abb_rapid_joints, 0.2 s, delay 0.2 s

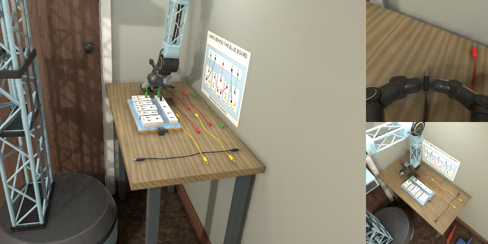R joints -1 90 3 96 84 41 -108, 510 230 22, -16 69 -70, 93 35 13, 14, tips 0 -20 158, 30 125 157, 0 17 160, -30 123 159. Torso joints 900. Camera 265 -1342 616, 24 86 -44, 97 -23 8
MoveAbsJ [-1.1,89.8,3.2,96.0,83.8,41.3,-108.5], vmax, fine, tool0;
g_MoveTo 13.6;
Set_thumb [0.0,-19.6,158.0];
Set_index [30.3,124.8,156.9];
Set_middle [0.0,17.3,160.1];
Set_ring [-30.3,122.9,158.6];
Set_torso [900.0];

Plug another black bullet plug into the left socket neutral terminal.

MoveAbsJ [-1.0,90.9,3.2,94.6,83.4,41.3,-108.1], vmax, fine, tool0;
Set_thumb [0.0,-19.5,158.0];
Set_index [30.3,125.0,157.1];
Set_middle [0.0,16.7,160.0];
Set_ring [-30.3,124.3,157.1];
